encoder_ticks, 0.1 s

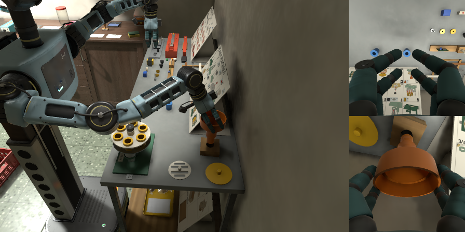R joints 74 2 -52 49 -137 79 111, 695 -42 1034, 44 11 -89, -26 97 0, 90, tips 19 -53 131, 19 53 131, -19 53 131, -19 -53 131. L joints 118 80 -96 105 -79 110 116, 407 400 1145, 0 -1 -100, 1 100 -1, 15, tips 19 16 131, 19 -15 131, -19 -15 131, -19 15 131. Torso joints 739. Base. Camera 588 -749 1631, -5 77 -64, 100 6 0
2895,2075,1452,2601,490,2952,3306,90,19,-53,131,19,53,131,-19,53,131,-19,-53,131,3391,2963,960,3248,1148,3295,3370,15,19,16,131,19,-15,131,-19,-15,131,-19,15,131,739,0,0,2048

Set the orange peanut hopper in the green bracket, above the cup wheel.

2872,2164,1469,2851,514,3088,3386,75,19,-45,132,19,39,133,-19,39,133,-19,-39,133,3392,2963,960,3249,1148,3295,3371,15,19,16,131,19,-16,131,-19,-15,131,-19,15,131,739,0,0,2048
